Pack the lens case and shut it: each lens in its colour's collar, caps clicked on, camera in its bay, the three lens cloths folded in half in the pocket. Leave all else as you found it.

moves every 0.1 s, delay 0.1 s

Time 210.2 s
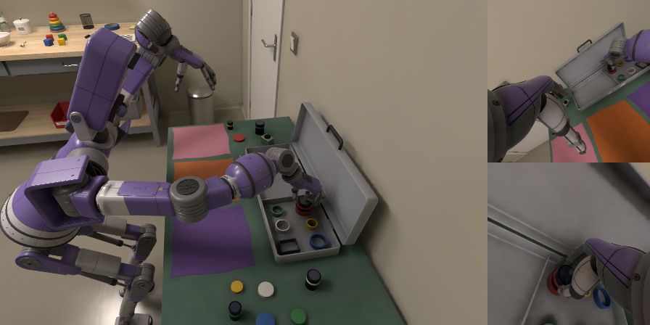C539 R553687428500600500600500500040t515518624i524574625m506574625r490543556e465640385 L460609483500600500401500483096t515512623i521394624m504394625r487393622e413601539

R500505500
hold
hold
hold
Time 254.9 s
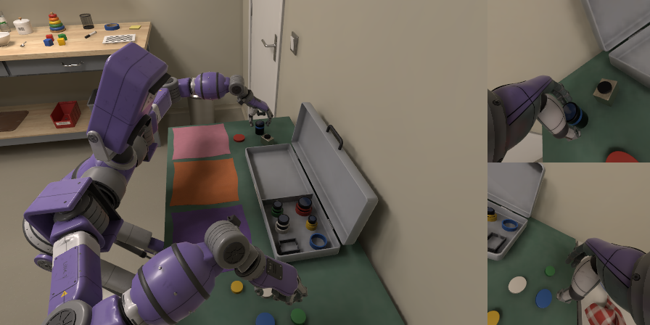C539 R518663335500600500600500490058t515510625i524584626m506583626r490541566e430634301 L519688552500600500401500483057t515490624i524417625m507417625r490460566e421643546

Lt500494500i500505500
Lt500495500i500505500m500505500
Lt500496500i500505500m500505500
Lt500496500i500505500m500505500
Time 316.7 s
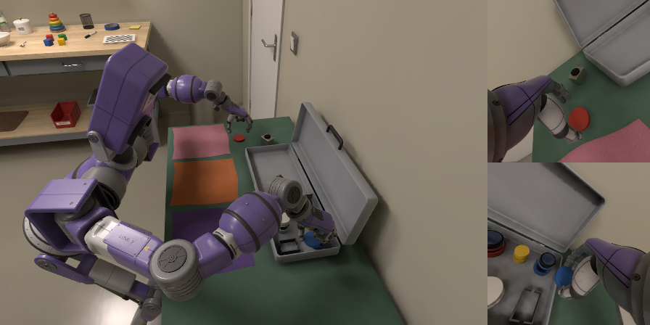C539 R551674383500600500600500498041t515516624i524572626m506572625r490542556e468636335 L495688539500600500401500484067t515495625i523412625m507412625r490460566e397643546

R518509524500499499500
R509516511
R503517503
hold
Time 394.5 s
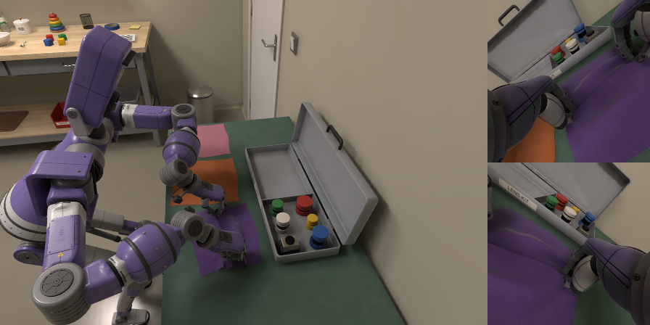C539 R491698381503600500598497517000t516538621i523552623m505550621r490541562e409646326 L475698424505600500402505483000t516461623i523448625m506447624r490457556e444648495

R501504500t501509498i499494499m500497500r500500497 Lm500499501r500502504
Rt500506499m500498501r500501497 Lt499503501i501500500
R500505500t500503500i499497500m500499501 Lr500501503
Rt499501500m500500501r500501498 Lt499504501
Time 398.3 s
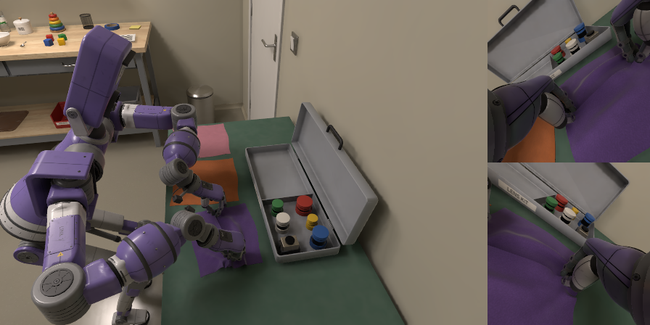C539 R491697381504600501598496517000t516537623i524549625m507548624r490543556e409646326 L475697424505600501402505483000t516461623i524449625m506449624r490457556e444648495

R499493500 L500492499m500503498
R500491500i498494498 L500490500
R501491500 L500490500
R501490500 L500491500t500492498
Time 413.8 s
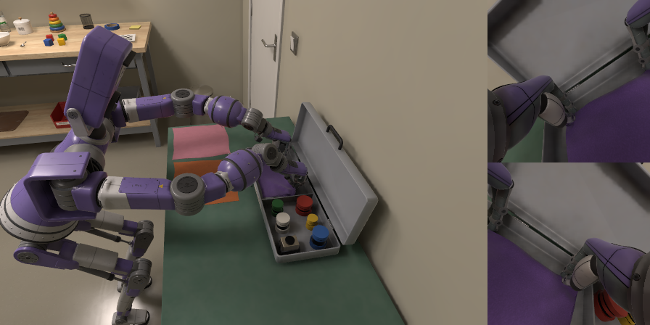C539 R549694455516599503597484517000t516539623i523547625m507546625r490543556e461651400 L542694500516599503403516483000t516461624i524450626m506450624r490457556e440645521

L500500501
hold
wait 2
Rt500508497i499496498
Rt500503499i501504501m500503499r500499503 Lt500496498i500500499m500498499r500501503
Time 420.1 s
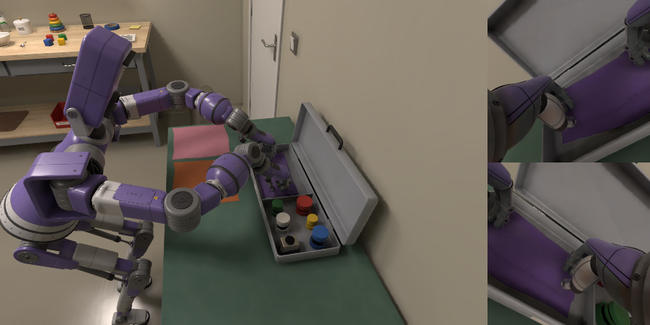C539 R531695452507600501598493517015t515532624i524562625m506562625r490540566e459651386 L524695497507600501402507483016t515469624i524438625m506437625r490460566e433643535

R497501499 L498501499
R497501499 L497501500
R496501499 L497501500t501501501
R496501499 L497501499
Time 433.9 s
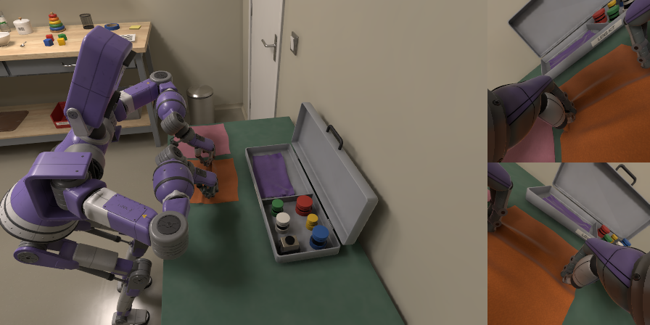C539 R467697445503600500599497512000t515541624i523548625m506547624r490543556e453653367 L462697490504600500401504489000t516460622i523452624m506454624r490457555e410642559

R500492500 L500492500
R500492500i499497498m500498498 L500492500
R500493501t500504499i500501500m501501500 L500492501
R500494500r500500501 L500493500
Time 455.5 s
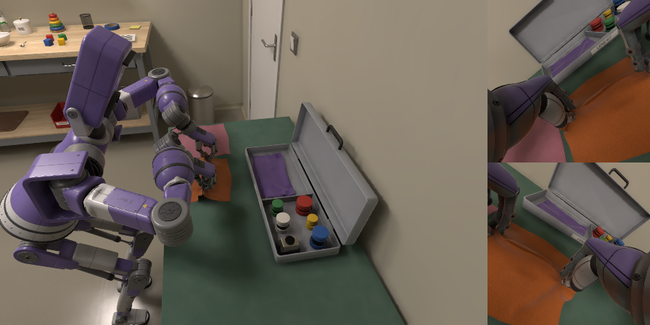C539 R466688448500600500600500507000t516536624i524547625m505547625r490543556e456646372 L463689490501600500400501494000t517460623i523446625m506448624r490456555e410639559

Lt499491497
Li499507497
hold
hold
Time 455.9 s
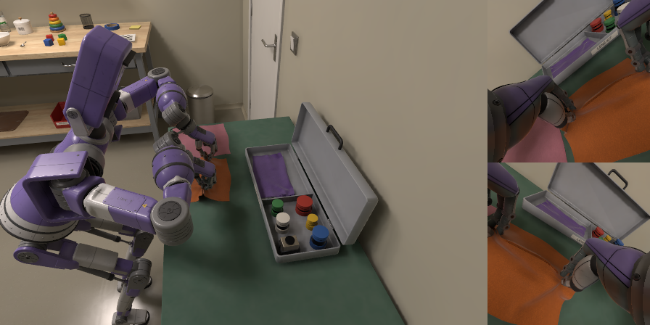C539 R466688448500600500600500507000t516536624i524547625m505547625r490543556e456645372 L463688490501600500400501494000t517460623i524446625m506449624r490456555e410638559

Li498507498
hold
hold
Lm500505498
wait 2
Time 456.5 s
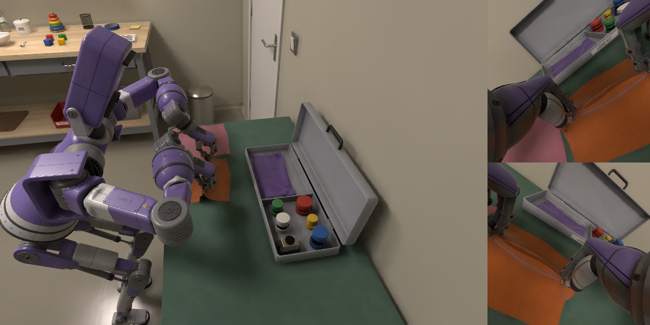C539 R466688448500600500600500507000t516536624i524547625m505547625r490543556e456645372 L463688490501600500400501494000t516461623i524447626m506449624r490456555e410638559

R501495500 L500495500t500490497
R502489500500499500500 L500490500500499500500
R503483500500498500500 L500484500500498500500i499507497
R504480499500497500500 L499481499500497501500t500489496e502485497
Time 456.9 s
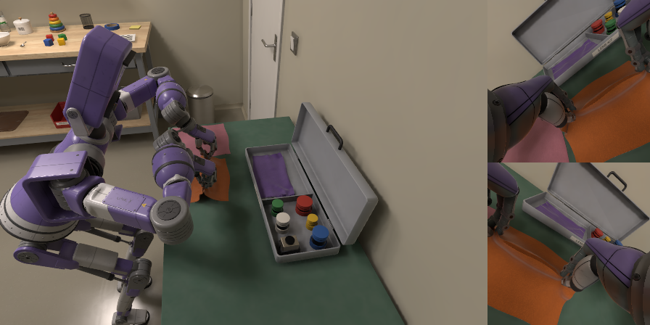C539 R466685448500600500600500507000t516536624i524547625m505547625r490543556e456644372 L463686490501600500400501493000t516461624i524447626m506449625r490456555e410638559

R504479499500497500500 L500479499500497501500e502484497
R504479499500497500500 L501478499
R505479500500497500500 L501479499500497500500
R506480500 L502479498500497500500
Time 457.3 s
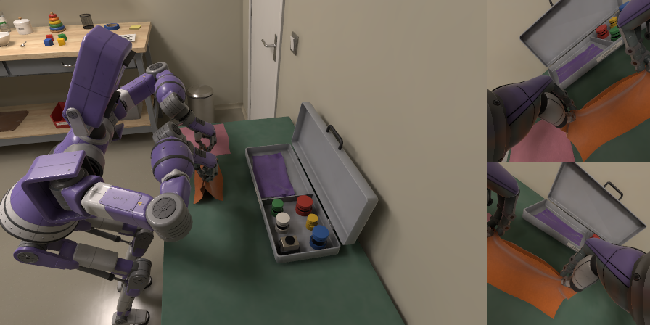C539 R468676447500600500599500512000t516536624i524547625m505547625r490543556e455640370 L463677490501600500401501489000t516461624i524447625m506449625r490456555e411632558

R507480499500498501500 L504480498500497501500
R509481499500497501500 L506480498500497501500
R512483499500497500500 L509483498
R515486499500498500500 L513486499500498500500
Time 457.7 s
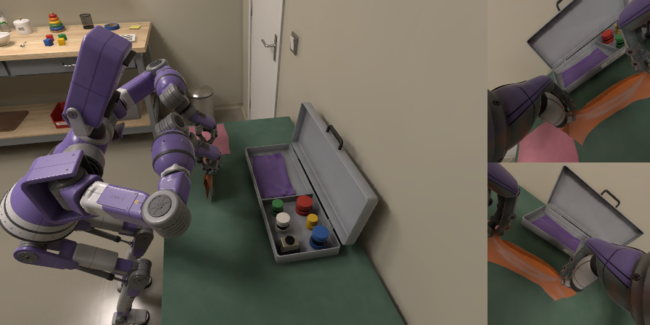C539 R471668447499600500599501515000t516536624i524547625m505547625r490543556e454636369 L465669489500600500401500485000t516461624i524447625m506449625r490456555e412628556

R519491499 L517492499
R521496499500499500500 L520496499
R522499499 L521500498
R521500498 L521501499e508498492
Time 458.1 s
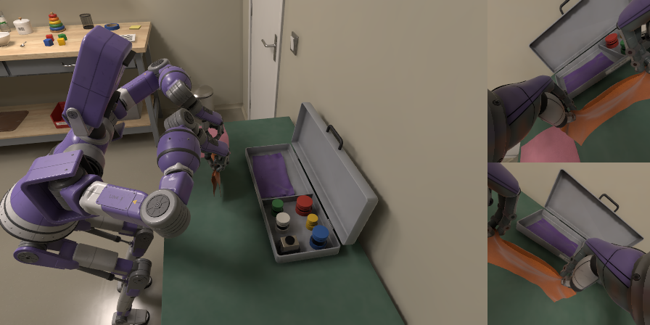C539 R479665447499600500599501517000t516536624i524547625m505547625r490543556e454635369 L472666488499600500401499484000t516461624i524447625m506449625r490456555e415627553

R519500498 L519500499
R517500499 L517499499
R514500499 L514500499
R511500500 L511500500
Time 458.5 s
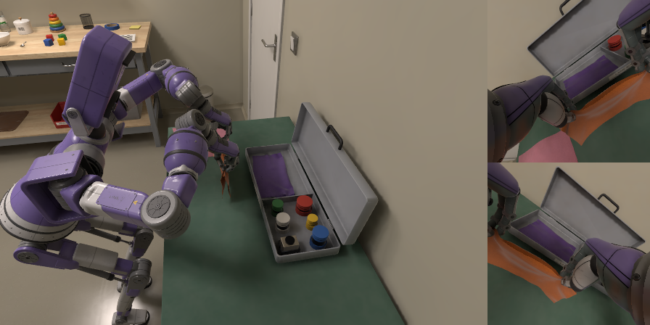C539 R487665446499600500599501517000t516536624i524547625m505547625r490543556e454636369 L480666488499600500401499484000t516461624i524447625m506449625r490456555e418626550

R506500500 L506500500
R502500500
hold
hold
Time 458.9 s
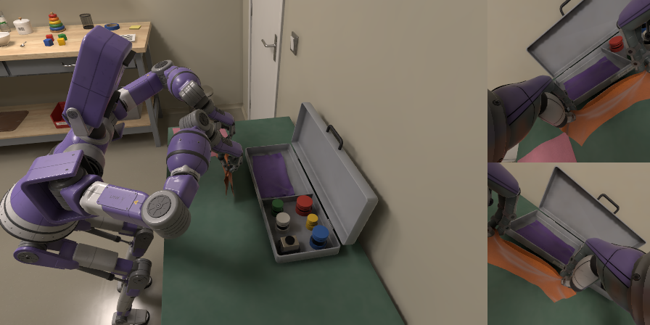C539 R489665446499600500599501517000t516536624i524547625m505547625r490543556e454636369 L482666488500600500401500484000t516461624i524447625m506449625r490456555e420627549

hold
hold
hold
hold
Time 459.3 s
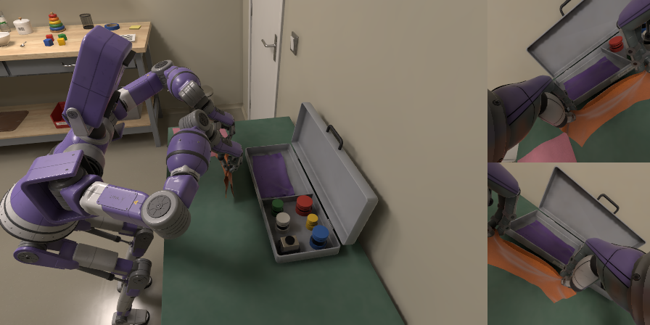C539 R489665446499600500599501517000t516536624i524547625m505547625r490543556e454636369 L482666488500600500401500484000t516461624i524447625m506449625r490456555e420627549

hold
hold
hold
hold
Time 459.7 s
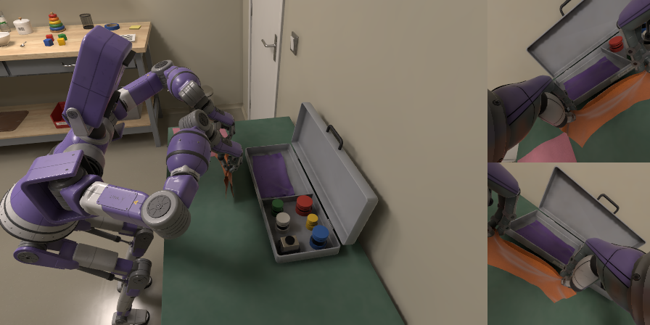C539 R489665446499600500599501517000t516536624i524547625m505547625r490543556e454636369 L482666488500600500401500484000t516461624i524447625m506449625r490456555e420627549

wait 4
R506500501 L505500501
R512500502 L511500502
R517500503 L518500503
R521500504 L521499504
R523500504 L523499504
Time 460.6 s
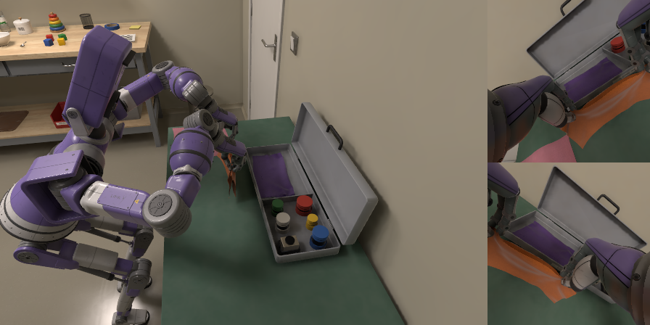C539 R493665447499600500599501517000t516536624i524547625m505547625r490543556e455636370 L486666488500600500401500484000t516461624i524447625m506449625r490456555e421627548

R523500504 L523500504
R522499503 L523500504e507500492
R522499503 L522499504e506497492
R523500504 L523500504
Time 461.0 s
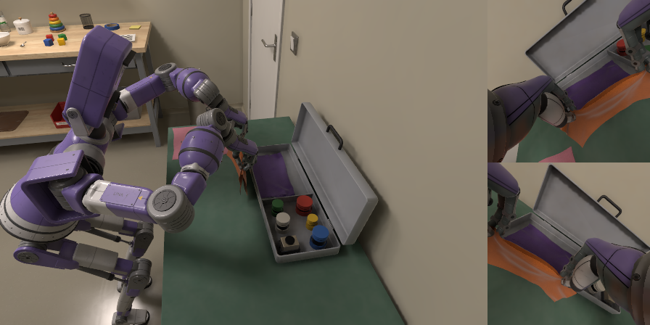C539 R502665448499600500599501517000t516536624i524547625m505547625r490543556e456636374 L495666490499600500401499484000t516461624i524447625m506449625r490456555e424628545

R523502504500500499500 L522502504
R523503504501500498500 L523503504500500498500
R522504504 L522504504
R522504504501500498500 L522505503500500498500
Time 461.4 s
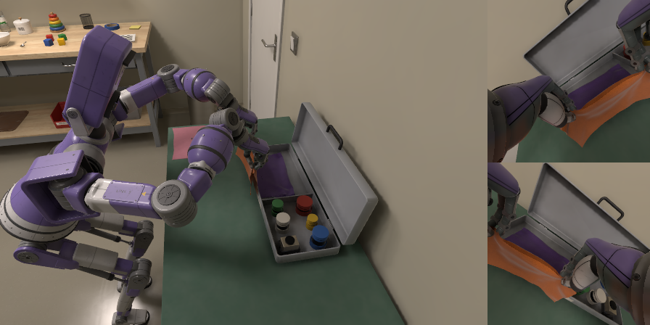C539 R512666450500600500599500517000t516536624i524547625m505547625r490543556e457636378 L504666492500600500401500484000t516461624i524447625m506449625r490456555e427628541

R522504504500500497500 L522505504501500498500
R522505503 L522504504501500497500
R522506504500500498500 L522505504
R522507504501500498500 L522507503500500498500
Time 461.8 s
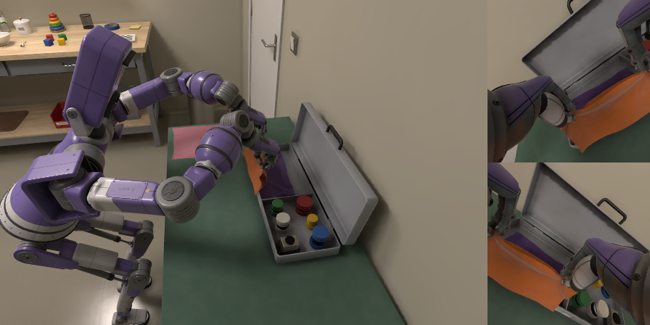C539 R521667451502600500598498517000t516536624i524547625m505547625r490543556e459637383 L514668493502600501401503484000t516461624i524447625m506449625r490456555e430630537

R520508504501500497500 L521508504500499498500
R520510503 L520510503500500497500e506504491
R519511503500500498500 L519511503500500497500
R517511503500500498500 L516511503
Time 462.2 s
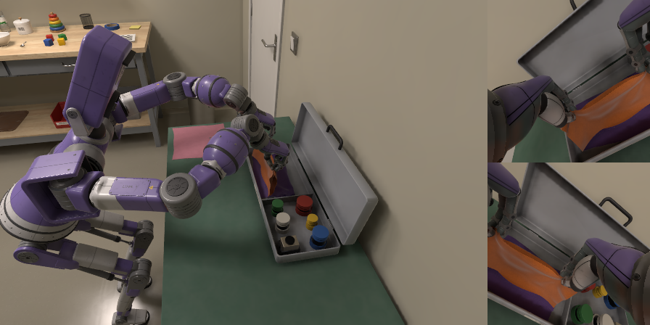C539 R529671453505600501598495517000t516536624i524547625m505547625r490543556e460639388 L523671495505600501402505483000t516461624i524447625m506449625r490456555e434633533

R515511503500500497500 L515512503501500498500
R512509502 L512509502501500498500
R509507502 L509507502
R505504501501500499500 L505503501
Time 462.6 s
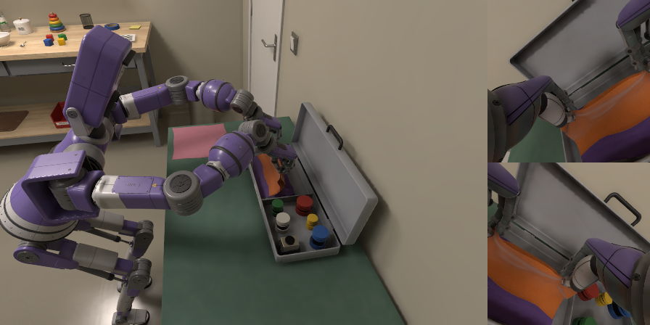C539 R536675454507600501598493517000t516536624i524547625m505547625r490543556e460641392 L529676496507600502402507484000t516461624i524447625m506449625r490456555e436635529

L502501500500500499500
L500500500
hold
hold
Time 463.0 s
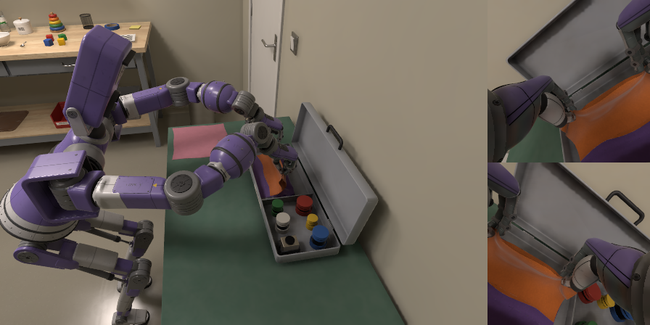C539 R537676454508600502598492517000t516536624i524547625m505547625r490543556e460642392 L530676496508600502402509483000t516461624i524447625m506449625r490456555e436636529

hold
hold
R501502500 L502502500
R503503500 L503503501
R504505501 L504505501
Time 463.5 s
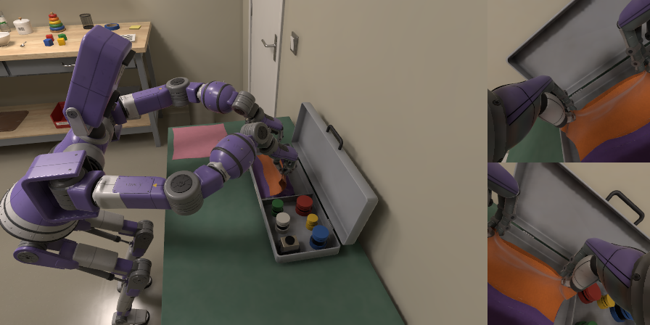C539 R537676454508600502598492517000t516536624i524547625m505547625r490543556e460642392 L531677496508600502402509483000t516461624i524447625m506449625r490456555e436636528

R504505501500500499500 L504505501500500499500
R504505501 L504505500
R504504501 L504504500
R504504501 L504504501
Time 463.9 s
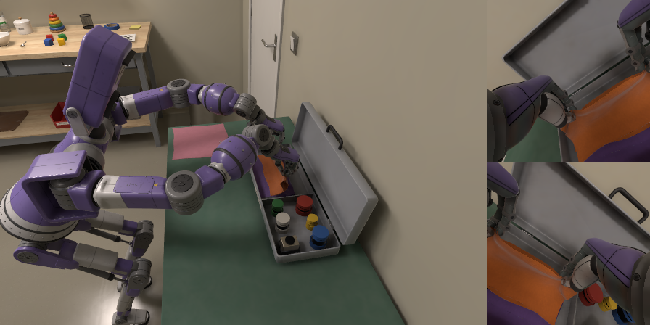C539 R539678455509600502598491517000t516536624i524547625m505547625r490543556e460643394 L532679496509600502402509483000t516461624i524447625m506449625r490456555e437637527

R504505501500500499500 L504504501500500499500
R504505500 L504504501
R503504500 L504505500
R504504500 L504505500
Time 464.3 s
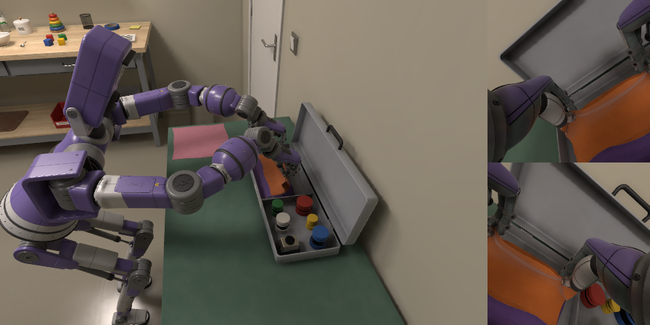C539 R541680455510600502598490517000t516536624i524547625m505547625r490543556e461643395 L534681497510599502402510483000t516461624i524447625m506449625r490456555e437638526

R504504501500500499500 L503505501500500499500
R504504501 L503504501
R504505501 L504505501
R504505501500500499500 L504504501501500499500
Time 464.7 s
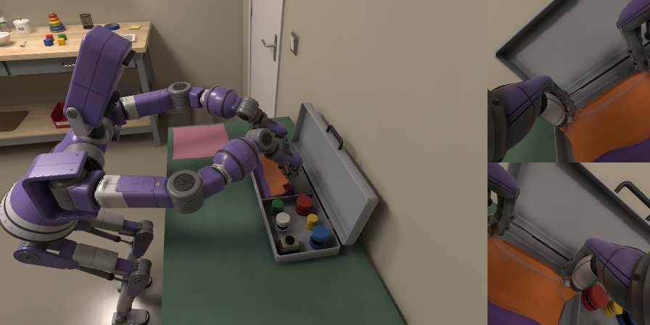C539 R542682455511599502598489517000t516536624i524547625m505547625r490543556e461644396 L535683497511599502402511483000t516461624i524447625m506449625r490456555e438640525

R503505501 L504505501
R503505500 L503505500500500499500
R503505500 L503505500
R504505501501500499500 L504505501500500499500
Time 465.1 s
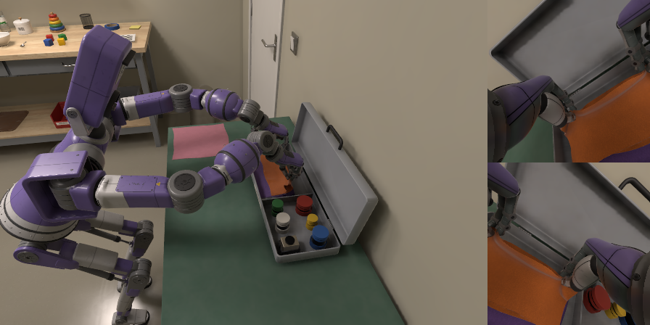C539 R544684455511599502598489517000t516536624i524547625m505547625r490543556e461645397 L537685497512599502402512483000t516461624i524447625m506449625r490456555e438641524

R504505501 L504505501
R503505501500500499500 L503505501
R503505501 L503505501500500499500
R503505501500500499500 L503505500
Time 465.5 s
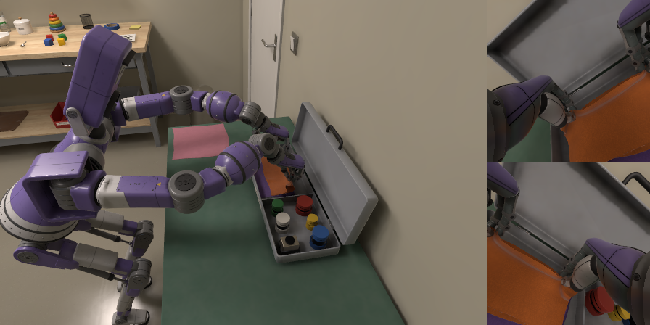C539 R545686456512599502598487517000t516536624i524547625m505547625r490543556e461646398 L538687497512599502402513484000t516461624i524447625m506449625r490456555e439642523

R503505500 L503505500500500499500
R503505500500500499500 L503505500
R503505500500500499500 L503505501500500499500
R503505500500500499500 L503505500
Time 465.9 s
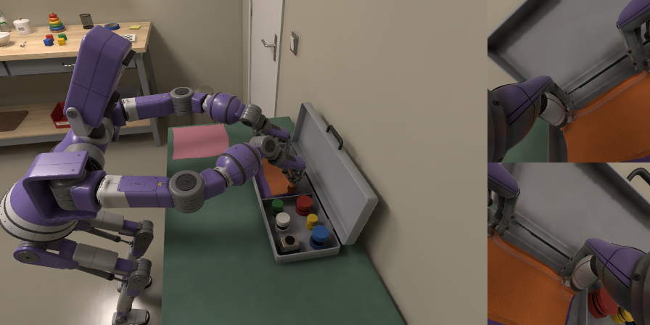C539 R547688456514599502598486517000t516536624i524547625m505547625r490543556e461647399 L540689498514599502402514484000t516461624i524447625m506449625r490456555e439644522

R503505500 L503505500501500499500
R503506501500500499500 L503505500
R503506501 L503505501500500499500
R503506501501500499500 L503505501500500498500
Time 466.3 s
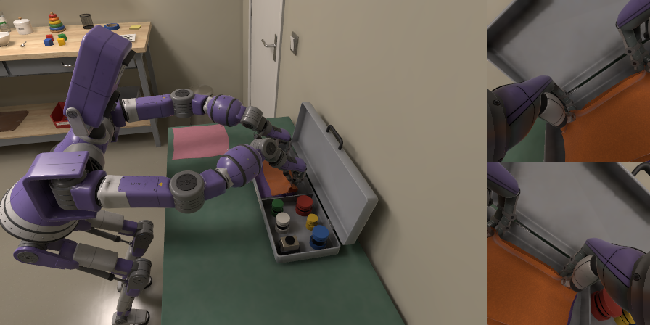C539 R548690456515599502597485517000t516536624i524547625m505547625r490543556e461648400 L541691498515599503402515484000t516461624i524447625m506449625r490456555e440645521

R503505501501500498500 L503505501
R503505500 L503506501
R502504500 L502505500
L501503500
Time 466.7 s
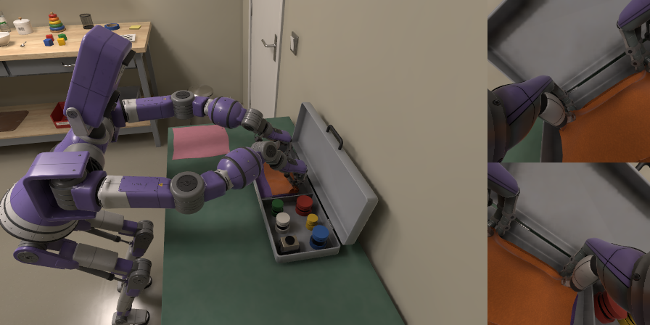C539 R549692456516599503597483517000t516536624i524547625m505547625r490543556e460650401 L542693498516599503403517484000t516461624i524447625m506449625r490456555e440646520

hold
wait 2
Rt500509498i498497499m500499499r500500502 Lt500493497i498504498m500502498r500501502
Rt500502499i500507501m501508500r500499505 Lt499501500i499497500m500495500r500501505
Rt500496500i499509500m501515501r500498508 Lt499508501i499491500m500489501r500503507
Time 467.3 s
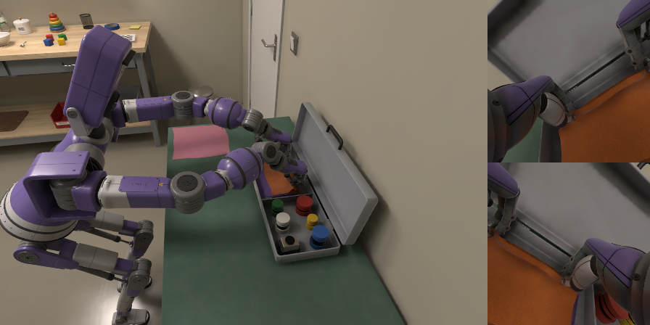C539 R549693456516599503597483517000t515536624i524549625m506549625r490542558e460650401 L542693498516599503403517484000t516461623i524446625m506448624r490457558e440647520

Rt500494500i500515500m501515500r500499505 Lt499510501i500491500m500489501r500501506
Ri500510499r500499505 Li500493500r500501505
Ri500508500m500504500 Lt500503500r500501504
hold
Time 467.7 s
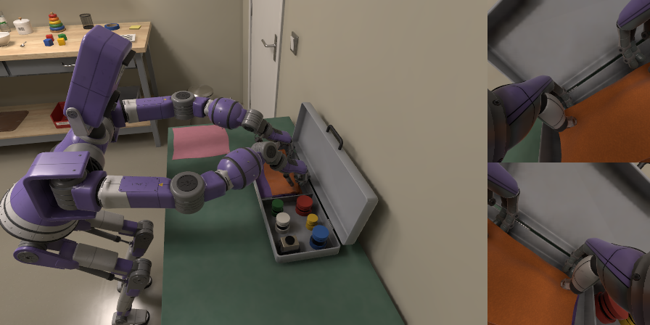C539 R549693456516599503597483517016t515531624i524561625m507563625r490541565e460650401 L542693498516599503403517484018t515470624i524437625m506437625r490459565e440647520

Ri500501500
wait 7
R500497500 L500497500
R500493500 L500493500
R500489500500500501500 L500489500
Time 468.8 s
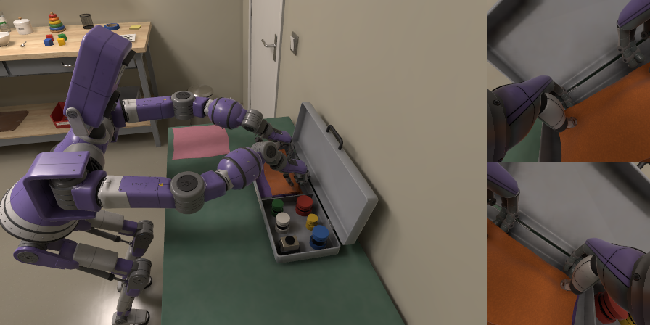C539 R549692456516599503597483517018t515530624i524563625m506564625r490540566e460650401 L542693498516599503403517484018t515470624i523436625m506437625r490460566e440647520

R500488500 L500487500500500501500
R499486500499500501500 L499486500e502489499
R498486500499500501500 L498486499499500502500
R496487500500500502500 L496487499
